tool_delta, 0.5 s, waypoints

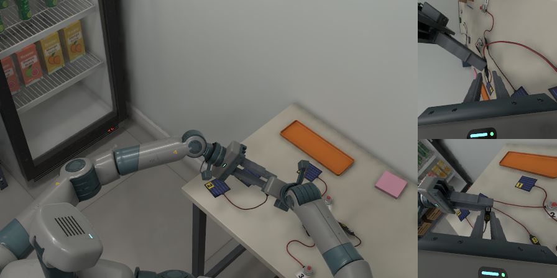R 217 1368 1001, -21 74 64, 88 42 -19, 16. L 219 1383 1040, 88 43 -20, -44 89 -4, 30. Camera 1451, 2 75 66, 100 -3 0

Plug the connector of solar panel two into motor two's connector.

R509513512491504491484 L499496453500500500500
